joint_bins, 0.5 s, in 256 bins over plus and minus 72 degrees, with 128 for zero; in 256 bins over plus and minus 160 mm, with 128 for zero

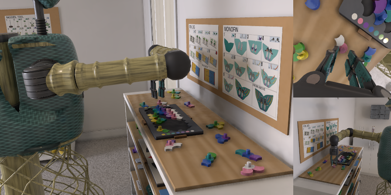R joints 94 12 90 106 -86 -90 -15, 587 183 64, -1 -1 -100, -95 -32 1, 30. Torso joints 534. Base. Camera 330 -1420 479, 12 96 -26, 99 -13 -5

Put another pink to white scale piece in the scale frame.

128 128 127 128 127 129 128 68 128 128 128 128
